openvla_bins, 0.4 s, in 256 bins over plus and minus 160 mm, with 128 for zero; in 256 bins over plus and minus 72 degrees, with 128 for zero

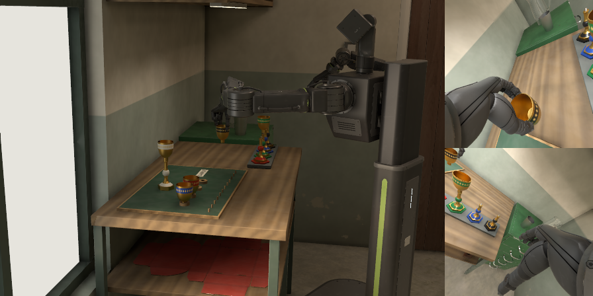R 445 -248 2642, -1 97 23, -90 -11 42, 81, tips 13 -10 103, 18 89 104, 3 90 105, -11 90 102, -24 88 86. L 2 -87 2360, -1 97 23, 51 20 -84, 48, tips 13 -8 105, 20 -68 106, 5 -69 106, -9 -34 51, -18 -34 47. Base. Camera 1394, 1 -97 -23

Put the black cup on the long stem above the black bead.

128 128 128 128 128 128 255 128 128 128 128 128 128 128 128 128 128 128 128 128 128 128 163 106 193 128 137 130 103 128 128 128 127 129 127 129 128 127 128 128 128 127 128 127 128 128 128
